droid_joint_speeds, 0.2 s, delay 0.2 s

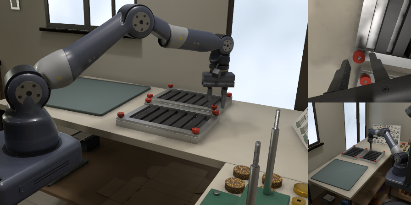R joints 35 66 33 -1 81 116, 587 -376 71, -1 0 -100, -48 88 0, 38. Torso joints 511. Base. Camera -517 -711 445, 84 45 -31, 48 -88 1

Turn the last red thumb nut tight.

[0.00, -0.52, 0.52, 0.00, 0.00, 0.00, 0.46, 0.000, 0.000, 0.000, 0.00]
